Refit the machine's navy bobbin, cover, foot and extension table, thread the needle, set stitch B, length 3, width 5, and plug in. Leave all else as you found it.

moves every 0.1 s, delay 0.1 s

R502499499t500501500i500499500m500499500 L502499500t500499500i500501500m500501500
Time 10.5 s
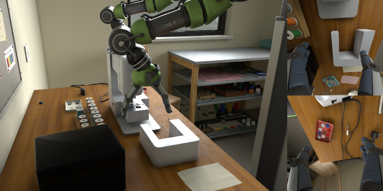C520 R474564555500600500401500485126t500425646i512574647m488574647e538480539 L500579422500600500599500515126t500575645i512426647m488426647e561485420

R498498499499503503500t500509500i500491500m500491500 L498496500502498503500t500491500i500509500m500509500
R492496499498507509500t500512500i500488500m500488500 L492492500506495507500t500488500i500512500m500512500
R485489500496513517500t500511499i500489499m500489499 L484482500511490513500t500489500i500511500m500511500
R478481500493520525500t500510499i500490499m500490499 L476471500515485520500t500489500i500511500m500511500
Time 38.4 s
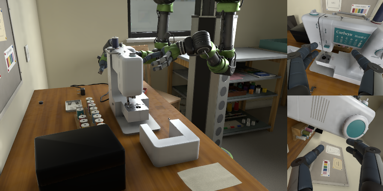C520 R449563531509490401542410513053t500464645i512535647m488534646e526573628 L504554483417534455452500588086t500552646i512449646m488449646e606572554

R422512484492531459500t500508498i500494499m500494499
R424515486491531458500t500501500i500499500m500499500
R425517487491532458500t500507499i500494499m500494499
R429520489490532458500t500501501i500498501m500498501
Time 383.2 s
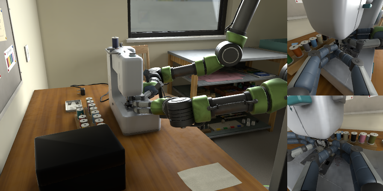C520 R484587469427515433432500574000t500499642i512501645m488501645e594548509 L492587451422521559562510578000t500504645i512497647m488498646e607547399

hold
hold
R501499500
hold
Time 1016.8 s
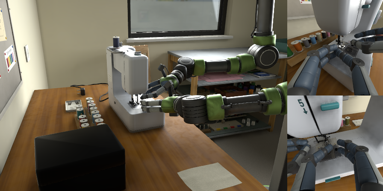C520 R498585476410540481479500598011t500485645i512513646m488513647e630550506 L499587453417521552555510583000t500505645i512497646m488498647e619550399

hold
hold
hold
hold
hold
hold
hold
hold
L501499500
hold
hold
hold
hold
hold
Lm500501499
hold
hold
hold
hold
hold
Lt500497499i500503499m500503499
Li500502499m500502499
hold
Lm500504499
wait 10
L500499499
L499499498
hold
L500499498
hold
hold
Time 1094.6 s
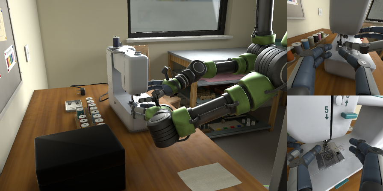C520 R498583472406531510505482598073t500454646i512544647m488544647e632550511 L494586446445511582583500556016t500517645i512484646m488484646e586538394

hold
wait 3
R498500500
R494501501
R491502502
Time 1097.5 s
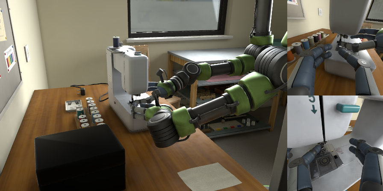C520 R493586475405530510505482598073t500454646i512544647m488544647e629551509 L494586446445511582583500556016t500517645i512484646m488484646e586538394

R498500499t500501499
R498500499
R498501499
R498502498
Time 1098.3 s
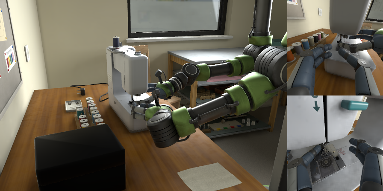C520 R491586474405530510505482598073t500454645i512544647m488544647e627551509 L494586446445511582583500556016t500517645i512484646m488484646e586538394

R498501497
R498501498
R498500498
R498500498
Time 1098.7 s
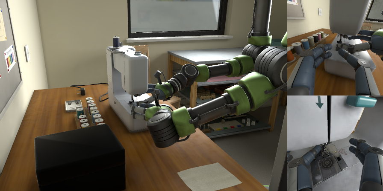C520 R491587473405530510505482598072t500455646i512544647m488544647e626551509 L494586446445511582583500556016t500517645i512484646m488484646e586538394

R498500498
hold
hold
hold
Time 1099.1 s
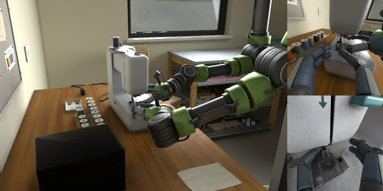C520 R490587472405530510505482598072t500455646i512544647m488544647e625551508 L494586446445511582583500556016t500517645i512484646m488484646e586538394

R500498498
R501496496
R503495495
R506494496
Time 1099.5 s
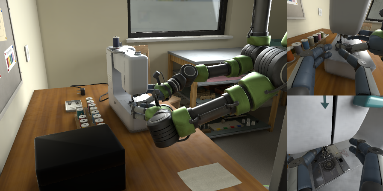C520 R490587472405530510505482598072t500455646i512544647m488544647e625551508 L494586446445511582583500556016t500517645i512484646m488484646e586538394

R508493497
R509493498t500499500
R510493500
R512494502
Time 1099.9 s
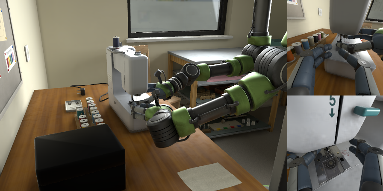C520 R491585471405530510505482598072t500455646i512544647m488544647e626551509 L494586446445511583583500556016t500517645i512484646m488484646e586538394

R513494504
R513494505
R510496504
hold
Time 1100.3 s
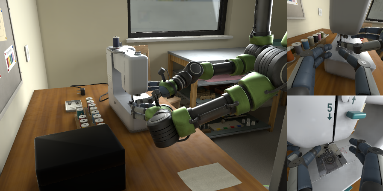C520 R495584471405531510505482598073t500454646i512544647m488544647e630550510 L494586446445511583583500556016t500517645i512484646m488484646e586538394

hold
hold
hold
R502499500
hold
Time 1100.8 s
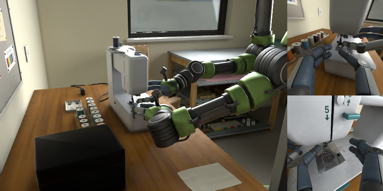C520 R496583472405530510505482598073t500454646i512544647m488544647e631550511 L494586446445511582583500556016t500517645i512484646m488484646e586538394

hold
R502499500
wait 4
R502499500500500499500
hold
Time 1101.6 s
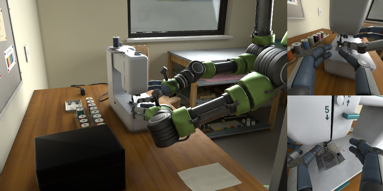C520 R497583472405530510505482598073t500454646i512544647m488544647e631550511 L494586446445511582583500556016t500517645i512484646m488484646e586538394

hold
hold
R501499500
hold
hold
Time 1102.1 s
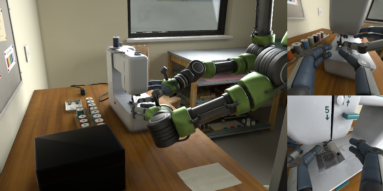C520 R497583472406531510505482598073t500454646i512544647m488544647e632550511 L494586446445511582583500556016t500517645i512484646m488484646e586538394

R502499500
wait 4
R501499500
hold
hold
R506498502
R510497504500499501500i500499500
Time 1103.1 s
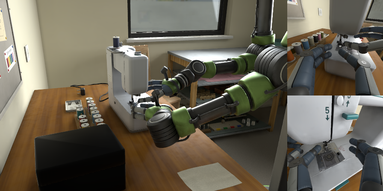C520 R497583472406531510505482598073t500454646i512544647m488544647e632550511 L494586446445511582583500556016t500517645i512484646m488484646e586538394

R511497506500497501500t500504500i500497500m500497500
R510498506500496501500t500502500i500498500m500498500
R509499506500495500500t500506500i500495500m500495500
R508499505500493500500t500503500i500497500m500497500
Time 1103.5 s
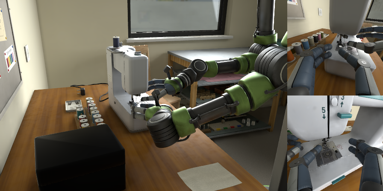C520 R500582473405531508502482598068t500457646i512542647m488542647e635549512 L494586446445511583583500556016t500517645i512484646m488484646e586538394

R504500507500490500500t500506499i500495499m500495499
R501500509499487501500t500503500i500497500m500497500
R497500511498485501500t500505500i500496500m500496500
R496500511498484501500t500510498i500492499m500492499 Lt500502500i500498500m500497500
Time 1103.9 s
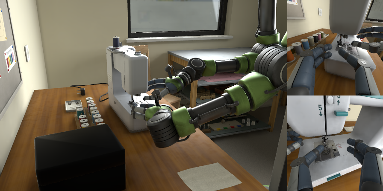C520 R501583475405531497492482598058t500462645i512537646m488538647e637549510 L494586446445511582583500556016t500517645i512484646m488484646e586538394

R495500511498484501500t500502500i500499500m500498500 L503499503500497501500
R495501511498484501500t500507499i500494500m500494500 L504499505500495502500t500504500i500496500m500496500
R493501510497483501500t500500501i500498501m500497501 L506499507500493502500
R492502509496482502500t500505500i500496500m500496500 L506499508499492502500t500504500i500496500m500496500
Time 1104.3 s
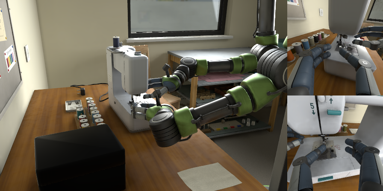C520 R499583478407530480475484595046t500469645i512532646m488532646e633550506 L495586446442511581581501558022t500520645i512481646m488481646e589539395

R490502508495482502500t500502501m500497500 L506499508499492502500
R490502507495482502500t500503500i500498500 L506499508499491503500t500504500i500496500m500496500
R490502507495482501500t500509498i500492499m500492499 L506499508500491503500
R490502506495482501500t500505500i500493500m500495500 L507499508500491503500t500504500i500495500m500496500
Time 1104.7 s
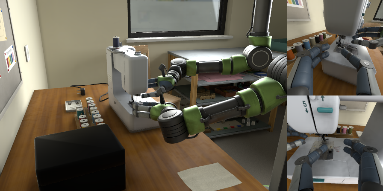C520 R496584480412526461457488589040t500472645i512529646m488529647e624551505 L496586449435510575576504565030t500524645i512477646m488477646e597543396

R490502503495482500500t500504500i500496500m500495500 L507498508500492503500t500503500
R489502499494481499500t500503501i500496500m500496500 L507499508499492503500t500504500i500495500m500495500
R489502496495481498500i500496500m500495500 L506499508499492503500t500503500
R489501494495481498500t500504500i500492500m500492500 L506499508499491502500t500504500i500496500m500496500
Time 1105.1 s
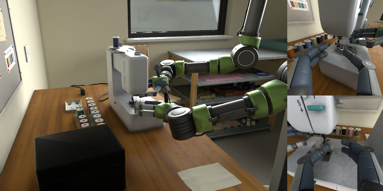C520 R493585481421523443440493580027t500479645i512523646m488522646e611551507 L498586451428508569569506572039t500528645i512472646m488473646e605546398

R489501493495481498500t500504500i500495500m500496500 L506498508500491502500t500503500m500497500
R490501494495482498500t500504500i500496500m500495500 L506499507500492502500
R493500496496486498500t500504500i500496500m500496500 L505499505500494502500
Rt500501500i500499500m500499500
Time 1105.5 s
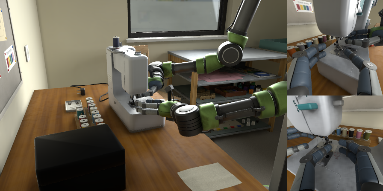C520 R490586478435521427425498567016t500483645i512517646m488516646e596549511 L499586454422507562562508578045t500532645i512469646m488469646e611548399

Rt500508497i500494498m500494498
Rt500502500i500499500m500498500
R501499499t500508497i500494498m500493498
Rt500497501i500501501m500501501
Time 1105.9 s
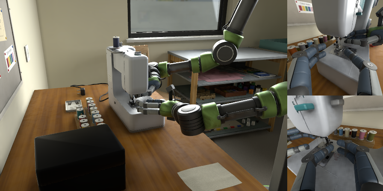C520 R489586478439521424422500563007t500488644i512513645m488512646e590547513 L499586454420507560561509579045t500532645i512469646m488469646e613549399

Rt500503499i500498500m500498499
Rt500496502i500502501m500503501
Ri500501501
hold
hold
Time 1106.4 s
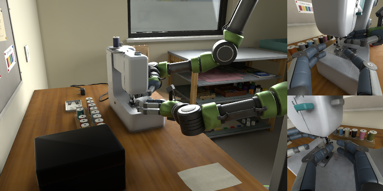C520 R489586478439521424422500563009t500487645i512513646m488512646e590547512 L499586454421507560561509579045t500532645i512469646m488469646e613549399

L501499500500499500500
R501499500501500500500 L501499501500498500500
hold
hold
hold
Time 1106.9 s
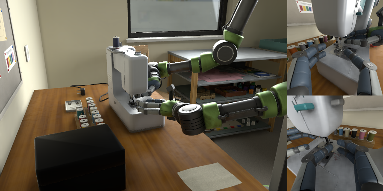C520 R489586478439521424422500563010t500486645i512513646m488513646e590547512 L499586454420507559560509580045t500532645i512469646m488469646e614549399

hold
hold
R502499500 L500499500499499500500
R503499500500500499500 L500499501499498499500
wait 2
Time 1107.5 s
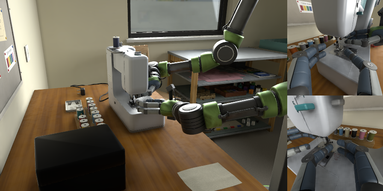C520 R490586478439522424422500563010t500486645i512513646m488513646e590547512 L499586454419508558558509581045t500532645i512469646m488469646e615549399

hold
R501499500
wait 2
R501499500501501500500 L501499500500499500500
R502499501502501500500 L500499501500498500500
hold
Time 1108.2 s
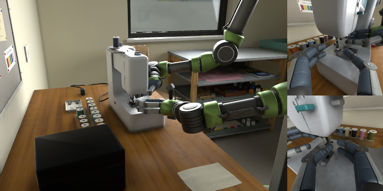C520 R490586478439522424422500563010t500486645i512513646m488513646e591547512 L499586455418508557558509581045t500532645i512469646m488469646e615549399

hold
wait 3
R501499499500500499500 L501499500500499500500
R502499500500499499500 L501499501500498500500
hold
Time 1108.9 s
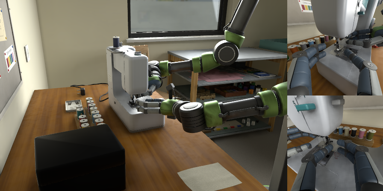C520 R490586479438524425423499563010t500486645i512513646m488513646e592548512 L499586455418508556557509582045t500532645i512469646m488469646e616549399

hold
hold
hold
hold
R504499501502506501500t500496500i500503500m500504500 L499500496500503499500t500499500i500501500m500501500
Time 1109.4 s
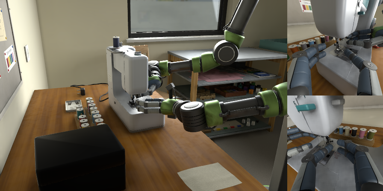C520 R490586479439524424422500563010t500486645i512513646m488513646e591547512 L499586455417508555555509583045t500532645i512469646m488469646e616549399

R507498502503512502500t500495500i500505500m500505500 L498500493501507499500t500495499i500503500m500503500
R510497503504517503500t500494500i500506500m500506500 L496499490501510498500t500496500i500504500m500504500
R510496504504519504500 L496499489502512498500t500499500i500501500m500501500
R510496504504519504500t500495500i500505500m500506500 L496499489501512498500t500496500i500504500m500504500
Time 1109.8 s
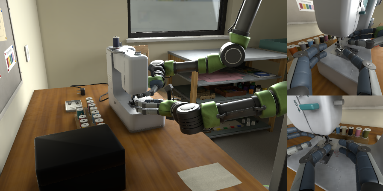C520 R491586479432525431428498570018t500482645i512517646m488517646e598549511 L498586454420509559560508580040t500528645i512471646m488471646e613549399

R510496504504519504500t500496500i500504500 L496499489501512498500t500496500i500504500m500504500
R511496501504519502500t500493500i500507500m500507500 L496500489501512497500i500504500m500504500
R512496498504519501500t500496500i500505500m500504500 L495499489502512497500t500496500i500504500m500504500
R512496495504519500500t500493500i500508500m500507500 L495499489502512498500t500496500i500504500m500504500
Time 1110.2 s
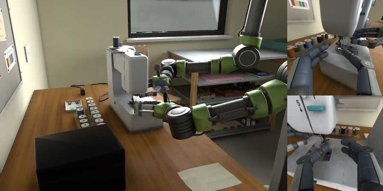C520 R494585481417526450446491584032t500475645i512524647m488524646e612551507 L497586450429510570571504571032t500524645i512476646m488476646e605546398

R512496494505518500500t500496500i500504500m500504500 L495499489501512498500t500496500i500504500m500504500
R511495493505518499500t500492500i500508500m500508500 L495500489501512498500t500496500i500504500m500504500
R511495493505518499500t500496500i500504500m500504500 L496499489501512498500t500496500i500504500m500504500
R510496492504518499500t500493500i500507500m500507500 L498499492501509498500i500504500m500504500
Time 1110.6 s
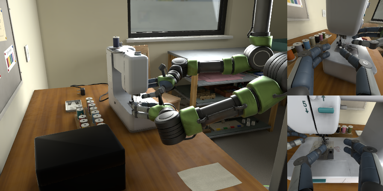C520 R497584479410529468464487592046t500468645i512531647m488531646e625551505 L495586447439510579579502561022t500520645i512480646m488480646e594542396

R509497491503517500500t500496500i500504500m500504500 Li500501500m500501500
R508497490503517500500t500493500i500507500m500507500 L500499498i500502500m500502500
R508497489502517500500t500496500i500504500m500504500 Lt500498500
R508497489502517499500t500494500i500506500m500506500 Lt500500501
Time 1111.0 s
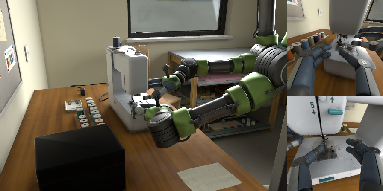C520 R499583477406531487481483597059t500461645i512537647m488537646e634550507 L495586446444510582583500556017t500517645i512483646m488483646e587538394

R507498489502516499500 L501499500t500498500i500501500m500502500
R502497490501513500500t500496500i500504500m500504500 Lt500501500m500500501
R497498491500510501500t500497500i500504500m500504500
R493498493500508501500 Lt500501500
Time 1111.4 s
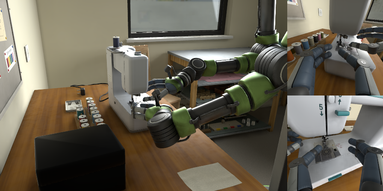C520 R501583474405532502496482598068t500457645i512542647m488541646e636549511 L495586446444511582583500556015t500516645i512484646m488484646e586538394

R490499494500507501500
R490500495
R490500497 Lm500500499
R491501498
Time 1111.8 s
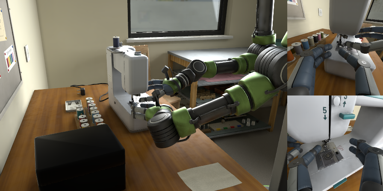C520 R498583473405531510505482598072t500455645i512544647m488544646e633550511 L495586446444511582583500556016t500517645i512484646m488484647e587538394

R491501500
R492502501
R493502503
R494502504
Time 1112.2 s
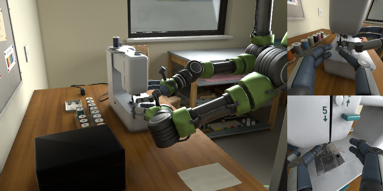C520 R495583472405531511505482598072t500455645i512544647m488544646e630550510 L495586446444511582583500556016t500517645i512484646m488484646e587538394

R495501504
R497501503
hold
hold
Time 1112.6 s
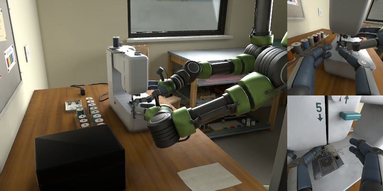C520 R493584474405531510505482598072t500455645i512544647m488544646e629551509 L495586446444511582583500556016t500517645i512484646m488484646e587538394

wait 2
R501499501
R500500502
hold
R500500502
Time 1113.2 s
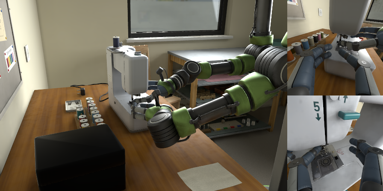C520 R493584474405531510505482598072t500455645i512544647m488544646e629551509 L495586446444511582583500556016t500517645i512484646m488484646e587538394

hold
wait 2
R501500501
R501501501
R501502501
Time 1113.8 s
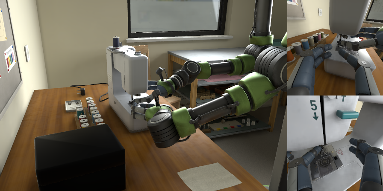C520 R493584475405531510505482598072t500455645i512544647m488544646e629551509 L495586446444511582583500556016t500517645i512484646m488484646e587538394

R501502501
R501502501
hold
R501502500
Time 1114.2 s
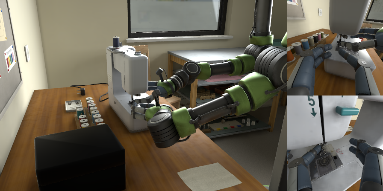C520 R493585475405531510505482598072t500455645i512544647m488544646e629551509 L495586446444511582583500556016t500517645i512484646m488484646e587538394

hold
hold
hold
hold
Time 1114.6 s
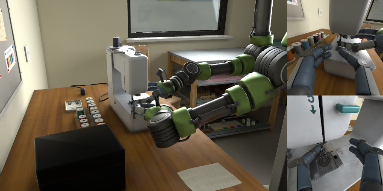C520 R493586475405531510505482598072t500455645i512544647m488544646e629551509 L495586446444511582583500556016t500517645i512484646m488484646e587538394

R500500500
hold
R499500500
R499500500500499500500
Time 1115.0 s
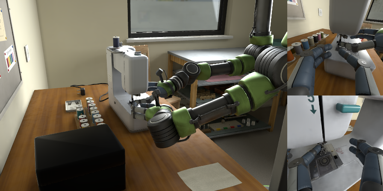C520 R493586475405531510505482598072t500455645i512544647m488544646e628551509 L495586446444511582583500556016t500517645i512484646m488484646e587538394

R499500500
R499501499
hold
hold
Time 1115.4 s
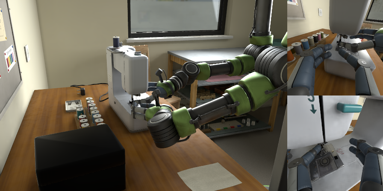C520 R492586474405531509504482598073t500454645i512544647m488544646e628551509 L495586446444511582583500556016t500517645i512484646m488484646e587538394

R500500500
hold
hold
R499500500500501500500
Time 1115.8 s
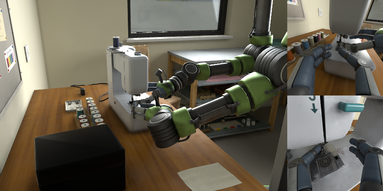C520 R492586474405531509504482598073t500454645i512544647m488544646e628551509 L495586446444511582583500556016t500517645i512484646m488484646e587538394

hold
R498501499
R498502499501501500500
R499502499t500502500
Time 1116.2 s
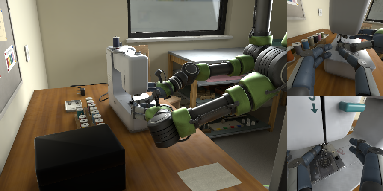C520 R491586474405531510505482598073t500454645i512544647m488544646e627551509 L495586446444511582583500556016t500517645i512484646m488484646e587538394

hold
Rt500502501
hold
Rt500503500
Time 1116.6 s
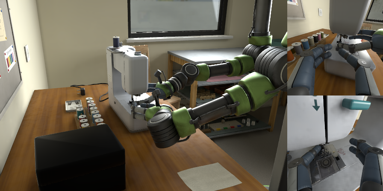C520 R491587474406531511505482598074t500454646i512544647m488544646e627551509 L495586446444511582583500556016t500517645i512484646m488484646e587538394

Rt500503500
hold
Rt500503500
hold
